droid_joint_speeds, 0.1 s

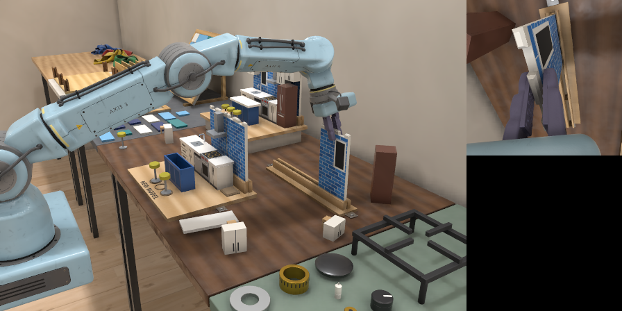R joints 7 63 6 35 -46 87 -114, 792 -116 195, 15 -26 -95, -99 0 -16, 10. Torso joints 583. Base. Camera 88 -906 568, 44 82 -38, 88 -48 -2

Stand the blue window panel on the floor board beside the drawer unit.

[-0.01, 0.01, -0.01, -0.11, -0.02, 0.11, -0.08, 0.92, 0.000, 0.000, 0.000, 0.00]
